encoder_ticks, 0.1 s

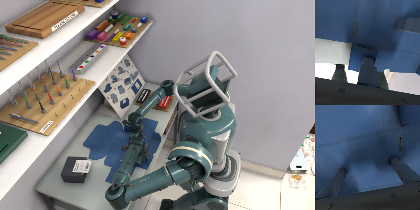R joints 71 21 -90 96 72 -85 75, 423 -40 765, 0 0 -100, 0 -100 0, 100. L joints 71 41 -93 123 71 -72 83, 335 74 786, 0 -23 -97, -1 -97 23, 0. Torso joints 325. Base. Camera -53 819 1984, 27 -68 -68, -93 -36 -1
2854,2292,1028,3139,2862,1079,2901,100,2858,2511,993,3448,2861,1224,2992,0,325,0,0,2048

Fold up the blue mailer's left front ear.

2839,2296,1023,3130,2853,1101,2892,100,2841,2496,985,3429,2841,1238,2991,0,324,0,0,2048
